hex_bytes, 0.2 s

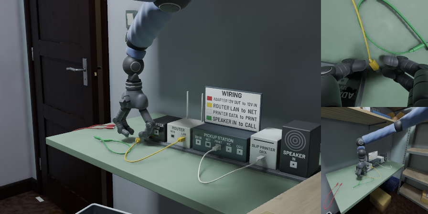R -95 445 1472, 1 100 2, -85 0 53, 34, tips 0 -29 159, 15 28 160, -15 27 160. Base. Camera 474, 0 22 98, 100 0 0

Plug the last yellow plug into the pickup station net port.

7F08008CE7F87DB7F9C6B800800800800800800800800800800800800
